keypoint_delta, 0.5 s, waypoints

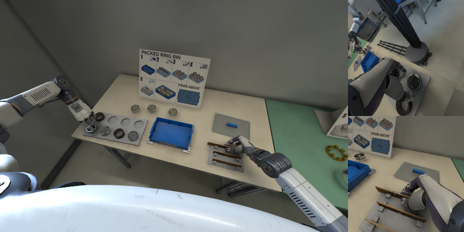R 275 642 266, -51 85 15, 25 -1 97, 0, tips 15 38 124, 24 52 125, 6 52 125, -10 40 61, -21 39 55. L -460 603 381, -5 100 5, -71 -7 70, 44, tips 15 -7 124, 15 -87 125, 6 -44 74, -10 -40 66, -21 -39 60. Base. Head 9 54. Camera 672, 0 81 58, 100 0 0

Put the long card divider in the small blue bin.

R453439513502502501502502501t500506498i499496499m500497499r500501499l500501499 L500500500497500503503500497t500500500i500500500m500500499r500500500l501500500 B500500500 E500500
